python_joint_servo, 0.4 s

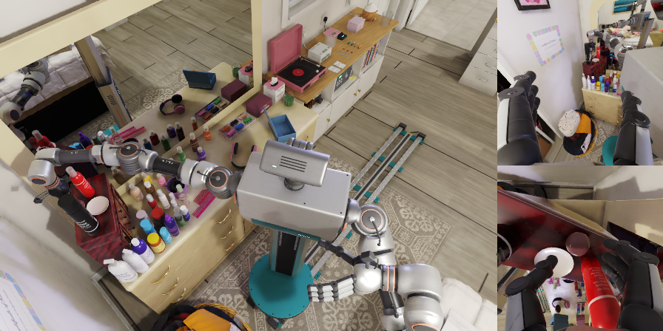R joints 71 95 -65 30 -101 92 -136, 220 -940 453, -8 -8 -99, -33 -94 11, 70, tips 0 -45 145, 23 43 147, 0 43 147, -23 43 147. L joints 66 27 -1 123 -69 89 -96, 330 125 805, 5 -97 -24, -98 1 -21, 126, tips 0 76 145, 23 -74 147, 0 -74 147, -23 -74 147. Torso joints 923. Base. Camera 637 65 1616, -56 -21 -80, -31 95 -4
right.servo_j([1.242, 1.660, -1.136, 0.520, -1.758, 1.607, -2.374])
right.gripper.move(0.070)
right.move_thumb(0.000, -0.045, 0.145)
right.move_index(0.023, 0.043, 0.147)
right.move_middle(0.000, 0.043, 0.147)
right.move_ring(-0.023, 0.043, 0.147)
left.servo_j([1.144, 0.466, -0.020, 2.155, -1.204, 1.554, -1.675])
left.gripper.move(0.126)
left.move_thumb(0.000, 0.076, 0.145)
left.move_index(0.023, -0.074, 0.147)
left.move_middle(0.000, -0.074, 0.147)
left.move_ring(-0.023, -0.074, 0.147)
torso.move(0.923)
base.move(0.000, 0.000, 0.000)

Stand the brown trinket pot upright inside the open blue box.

right.servo_j([1.238, 1.658, -1.149, 0.512, -1.742, 1.599, -2.378])
right.move_thumb(0.000, -0.045, 0.144)
left.servo_j([1.145, 0.466, -0.020, 2.156, -1.204, 1.554, -1.674])
